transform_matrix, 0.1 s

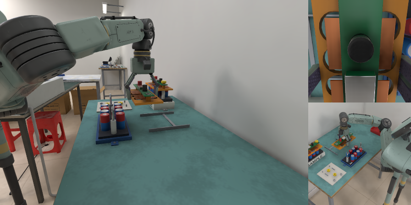R 686 -4 126, 1 0 -100, -100 0 -1, 99. Camera 550 -599 284, 29 91 -29, 96 -29 2
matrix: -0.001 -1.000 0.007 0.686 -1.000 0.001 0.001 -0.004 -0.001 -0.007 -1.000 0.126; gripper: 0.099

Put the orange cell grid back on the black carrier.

matrix: -0.001 -1.000 -0.002 0.638 -1.000 0.001 0.002 -0.003 -0.002 0.002 -1.000 0.143; gripper: 0.093
